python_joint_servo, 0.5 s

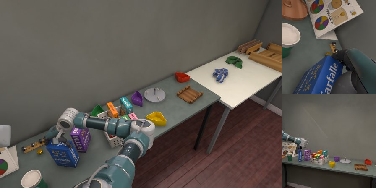R joints 62 35 -76 102 71 -55 -5, 503 33 172, -1 0 -100, 39 92 0, 96, tips 15 -13 122, 21 107 123, 4 106 125, -13 106 122, -27 98 106. Torso joints 784. Base. Camera -78 -241 921, 74 -20 -65, -26 -96 -1
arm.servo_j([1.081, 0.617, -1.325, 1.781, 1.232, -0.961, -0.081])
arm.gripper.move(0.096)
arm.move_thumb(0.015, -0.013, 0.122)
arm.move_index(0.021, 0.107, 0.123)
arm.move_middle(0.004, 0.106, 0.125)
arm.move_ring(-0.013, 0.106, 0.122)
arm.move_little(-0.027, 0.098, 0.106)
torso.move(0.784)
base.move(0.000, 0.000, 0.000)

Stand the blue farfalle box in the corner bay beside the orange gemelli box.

arm.servo_j([1.104, 0.624, -1.310, 1.807, 1.247, -0.990, -0.062])
arm.gripper.move(0.090)
arm.move_thumb(0.015, 0.014, 0.126)
arm.move_index(0.020, 0.093, 0.126)
arm.move_middle(0.004, 0.096, 0.126)
arm.move_ring(-0.012, 0.100, 0.123)
arm.move_little(-0.027, 0.101, 0.104)
